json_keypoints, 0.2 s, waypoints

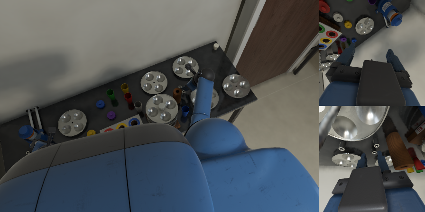R 543 -487 76, 40 15 -90, -37 93 -1, 33. L 473 216 314, 64 0 -77, 58 65 49, 94. Base. Camera 9 -62 1234, 39 -18 -90, -47 -88 -3
{"right": {"points": [494.9, -506.0, 184.8, 552.8, -512.2, 76.5, 532.9, -462.6, 76.2]}, "left": {"points": [396.3, 215.3, 406.2, 506.7, 252.4, 342.5, 440.2, 178.8, 286.3]}, "base": [0.0, 0.0, 0.000]}

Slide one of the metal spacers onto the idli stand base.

{"right": {"points": [491.9, -498.4, 171.5, 549.5, -496.2, 62.9, 523.1, -449.7, 63.1]}, "left": {"points": [396.2, 215.4, 406.3, 506.7, 252.5, 342.5, 440.1, 178.9, 286.3]}, "base": [0.3, -0.1, 0.000]}
